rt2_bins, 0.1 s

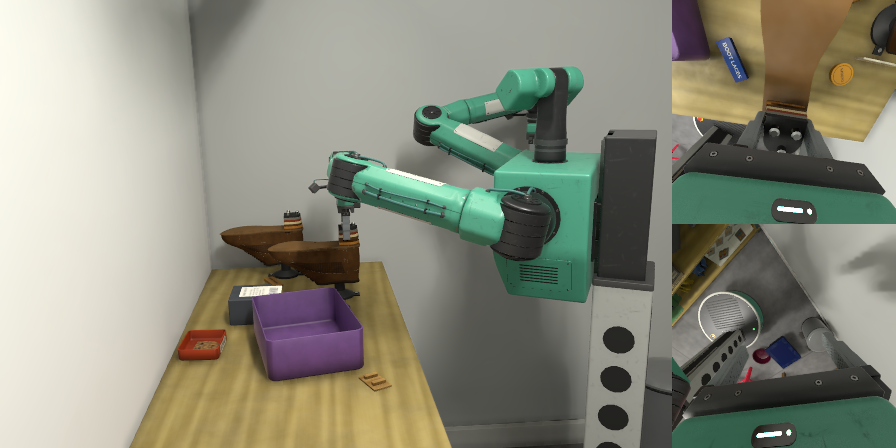R 172 -552 1141, 0 0 -100, 0 -100 0, 110. L 640 -114 976, 0 0 -100, 47 -88 0, 55. Base. Camera -156 1554 1469, 43 -87 -24, -90 -44 -4

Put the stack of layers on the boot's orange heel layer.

0 128 128 128 128 128 128 0 128 128 127 128 128 128 151 128 128 128
